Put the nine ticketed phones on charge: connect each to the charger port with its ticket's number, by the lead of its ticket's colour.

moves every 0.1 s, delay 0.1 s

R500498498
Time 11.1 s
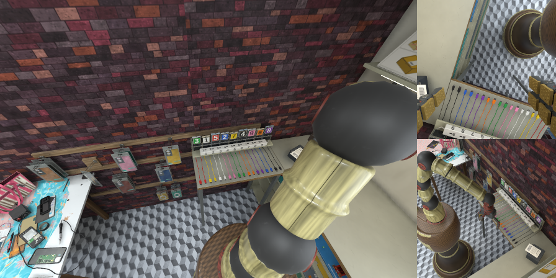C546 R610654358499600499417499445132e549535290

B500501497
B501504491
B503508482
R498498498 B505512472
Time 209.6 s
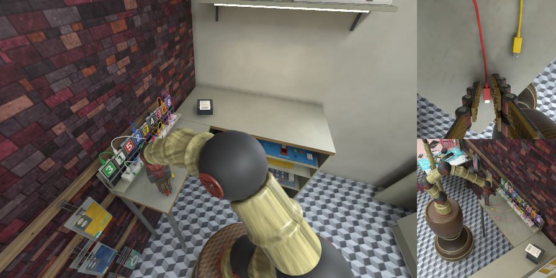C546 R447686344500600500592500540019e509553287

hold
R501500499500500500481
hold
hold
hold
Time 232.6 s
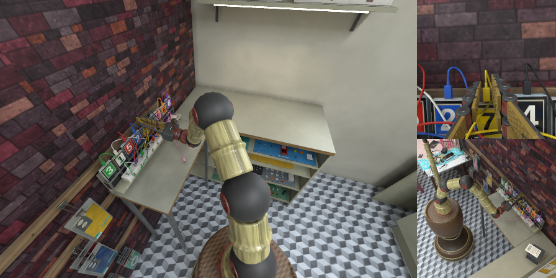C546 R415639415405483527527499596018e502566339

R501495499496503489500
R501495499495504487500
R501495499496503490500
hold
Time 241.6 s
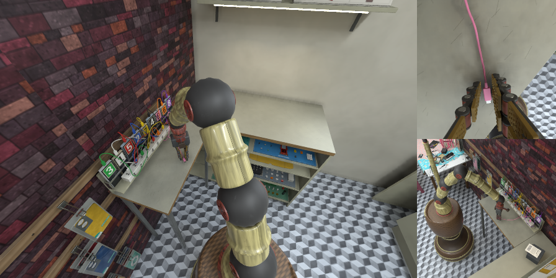C546 R463687395500600500595500530019e500549324

hold
hold
hold
hold
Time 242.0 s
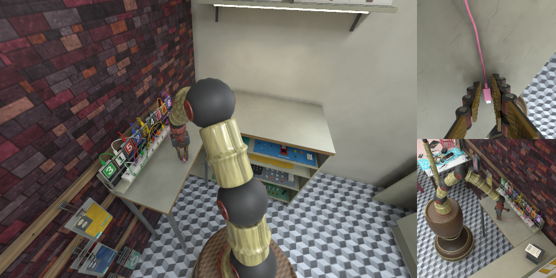C546 R463687395500600500595500530016e500550324

hold
hold
hold
hold
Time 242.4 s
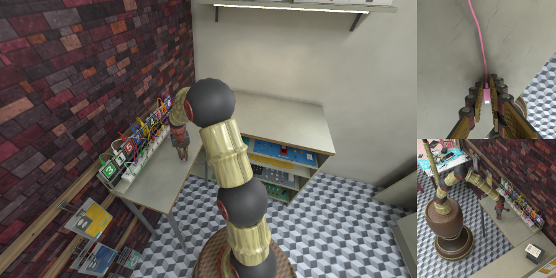C546 R463687395500600500595500530011e500550324

R501495499501500501500
R501487499502500501500
R500474501506500501500
R498462504511498500500
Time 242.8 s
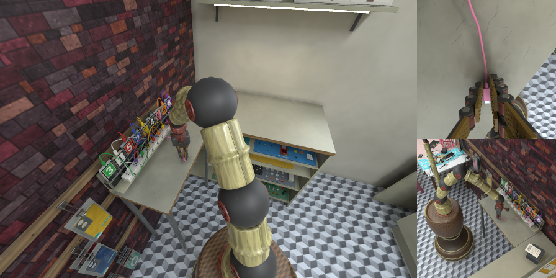C546 R463684395499600502595500530011e501548322

R495459509518496500500
R493464514524494501500
R490470518527493504500
R487472521528492508500
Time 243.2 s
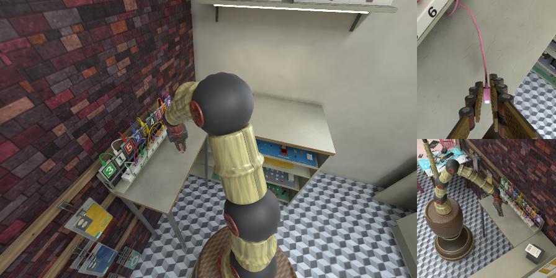C546 R461670400497595530593492535011e505540309

R488476520523492510500
R490481515517493510500
R492484513512494509500
R493486512511495509500
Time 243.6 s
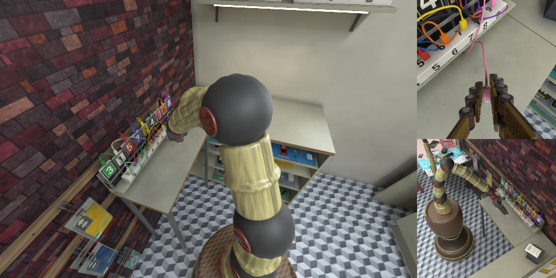C546 R455661408481581555590492542011e510537301

R493485512510495509500
R493485510509493510500
R493483511509493510500
R493485512509493510500
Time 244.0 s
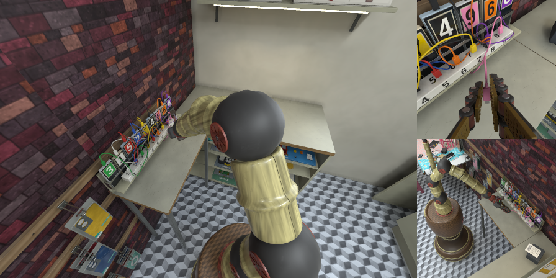C546 R452655413466569564587498549011e514541297

R490481515510491512500
R486475521513487516500
R483469526515483519500
R482468527515481519500
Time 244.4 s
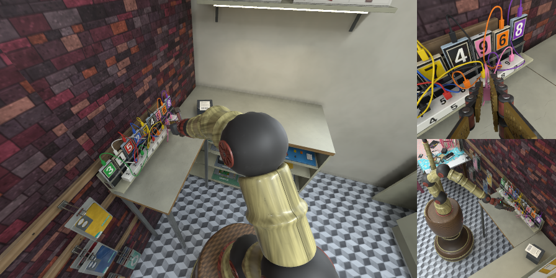C546 R446647421444550566578505563011e518550295

R482468526514480518500
R482469525515479517500
R479472524515479517500
R474477523514478516500
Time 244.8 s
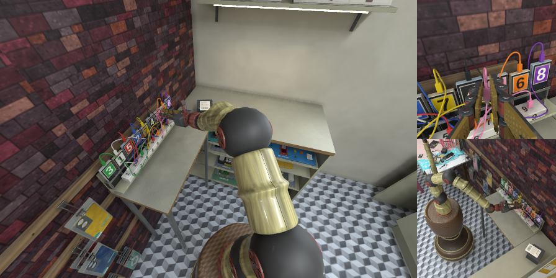C546 R437634432417520552554506584011e518558310

R472486524511481513500
R473498526507487508500
R480505525504493504500
R491506522
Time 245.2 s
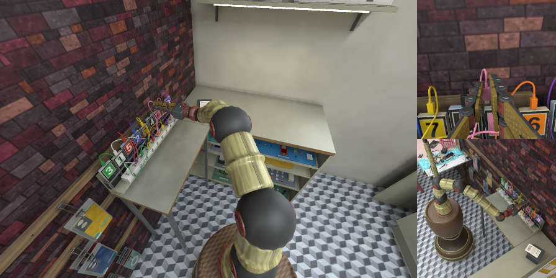C546 R426631441405502532532501595011e514572330

R501504515501501501500
R503501507
hold
hold
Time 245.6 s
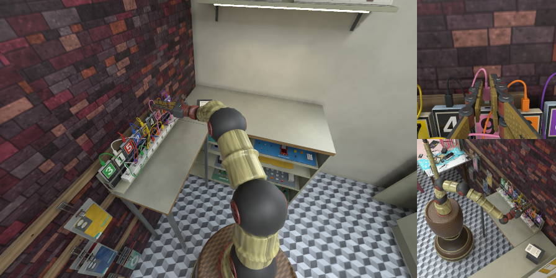C546 R425633447405500531531501595011e512578337

hold
hold
hold
R499498498
hold
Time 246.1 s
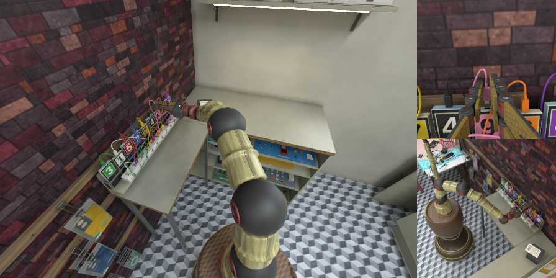C546 R425633447405500532532501595011e512578337

hold
hold
R500502499501501500500
R501506498502501499500
R501508498
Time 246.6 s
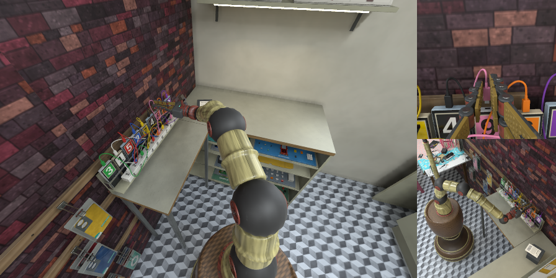C546 R425634447405500532532500595011e512578337

R501506498
R500503499
hold
hold
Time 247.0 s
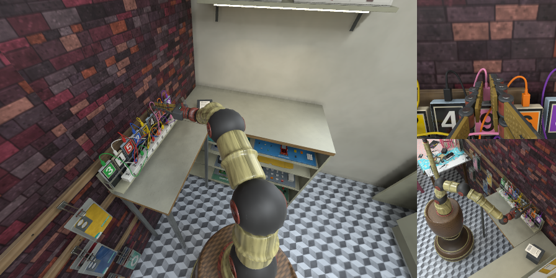C546 R425636447405500533533499595011e512579338

R501504500500501499500
R502507500
R502508500499501498500
R502509500
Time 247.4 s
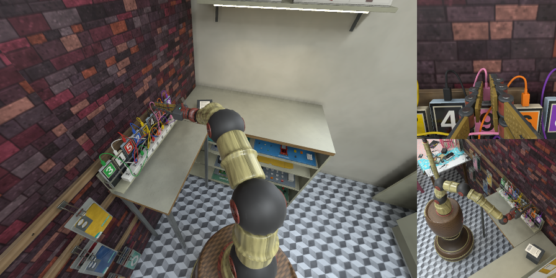C546 R425636448406500533533498594011e512579339

R501509499
R501511498499500498500
R501512497
R501510497
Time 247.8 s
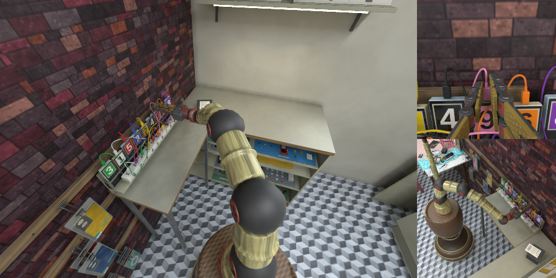C546 R425637448406500533533498594011e511580339

R501510497498500498500
R501509497
R500503498499499499500
R500497498500499500500
R500496498
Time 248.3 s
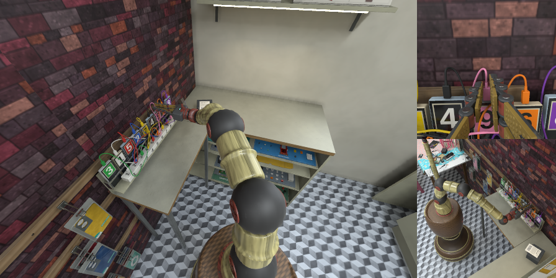C546 R425638448406500533533498594011e511580339

hold
hold
R500496498500500501519
hold
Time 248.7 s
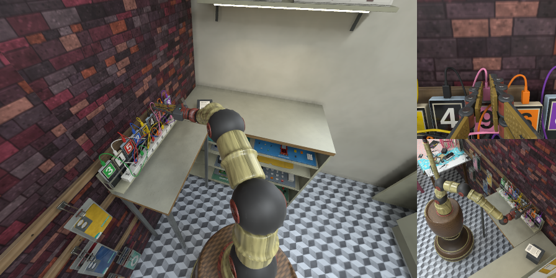C546 R425637447405500532532498595011e512579338

hold
hold
hold
hold
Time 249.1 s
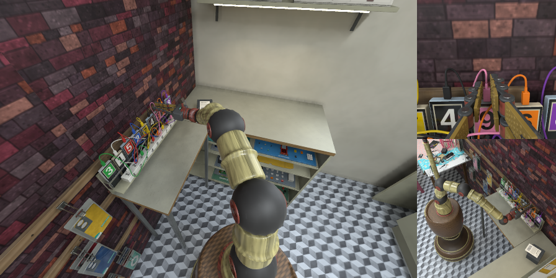C546 R425637447405500532532498595016e512579338

hold
hold
R505498497
R513496494
